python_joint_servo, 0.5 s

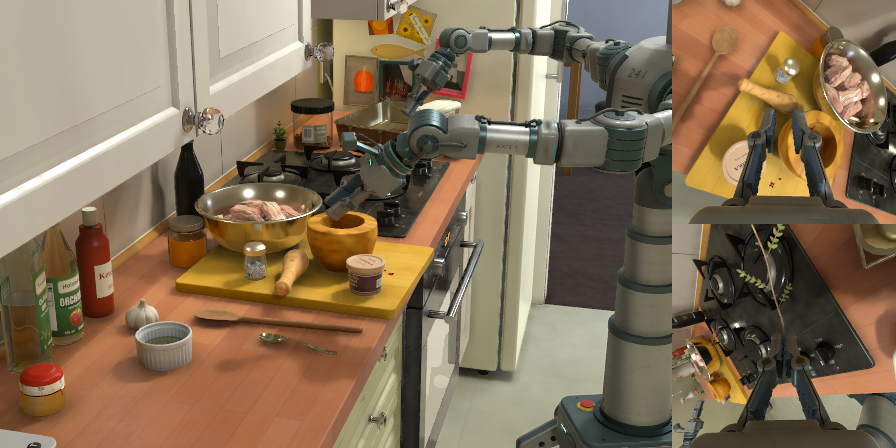R joints 81 91 -76 106 97 -55 -106, 495 -474 146, 58 24 -77, -67 -39 -63, 1. L joints 94 47 -88 56 104 -46 13, 755 381 177, 69 -29 -66, 0 -91 41, 19. Torso joints 376. Base. Camera 890 2058 741, -8 -94 -34, -100 8 -1
right.servo_j([1.422, 1.591, -1.327, 1.842, 1.701, -0.952, -1.853])
right.gripper.move(0.001)
left.servo_j([1.636, 0.820, -1.534, 0.973, 1.808, -0.810, 0.234])
left.gripper.move(0.019)
torso.move(0.376)
base.move(0.000, 0.000, 0.000)

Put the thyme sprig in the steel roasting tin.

right.servo_j([1.419, 1.593, -1.328, 1.831, 1.710, -0.947, -1.858])
right.gripper.move(0.000)
left.servo_j([1.638, 0.818, -1.537, 0.977, 1.804, -0.810, 0.240])
base.move(0.000, -0.001, 0.000)
